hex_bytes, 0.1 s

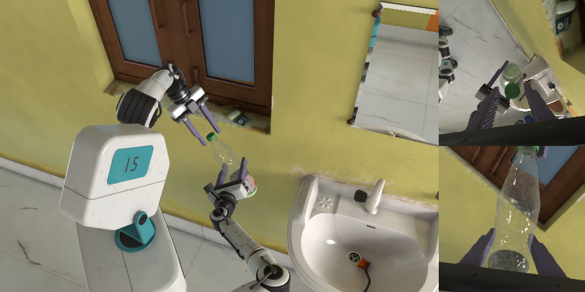R -29 1175 922, 18 17 97, 88 -47 -8, 70. L -105 1030 936, 45 87 -21, 74 -23 63, 53. Camera 2195, -5 76 65, 100 7 0

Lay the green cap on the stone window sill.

8008008008008008007AB7F87EF7FE8008008009FC
